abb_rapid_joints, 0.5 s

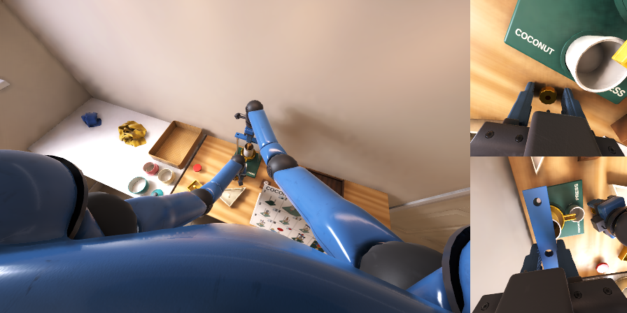R joints -22 45 46 0 -91 125, 641 8 235, 0 0 -100, -98 22 0, 28. L joints -22 18 52 0 -70 29, 481 53 16, 0 0 -100, 12 -99 0, 46. Torso joints 833. Base. Camera 97 10 962, 49 8 -87, 15 -99 0
T_ROB_R: MoveAbsJ [-21.8,45.5,45.9,0.1,-91.2,124.6], vmax, fine, tool0;
T_ROB_R: g_MoveTo 27.8;
T_ROB_L: MoveAbsJ [-22.0,17.9,52.0,0.2,-69.9,28.6], vmax, fine, tool0;
T_ROB_L: g_MoveTo 46.4;
Set_torso [832.7];
Set_base [0.0,0.0,0.0];

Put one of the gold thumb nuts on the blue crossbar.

T_ROB_R: MoveAbsJ [-21.8,46.1,40.7,0.1,-86.6,124.6], vmax, fine, tool0;
T_ROB_R: g_MoveTo 19.8;
T_ROB_L: MoveAbsJ [-22.0,17.8,52.1,0.2,-69.9,28.6], vmax, fine, tool0;
T_ROB_L: g_MoveTo 18.3;
